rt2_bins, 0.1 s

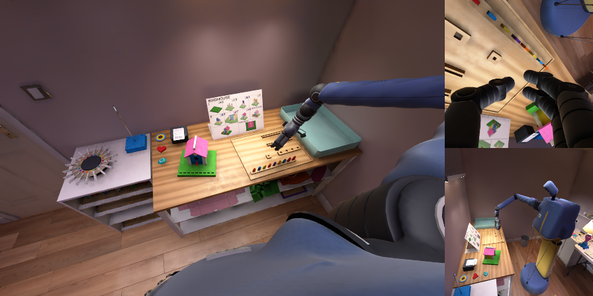R 597 -572 166, 4 45 -89, -57 74 35, 13, tips 0 -18 177, 15 17 178, -15 17 178. Base. Head -22 50. Camera 126 -39 906, 59 -24 -77, -37 -93 -1

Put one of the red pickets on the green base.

0 119 108 119 132 127 139 233 128 128 128 128 128 128 128 128 128 128 128 128 128 128
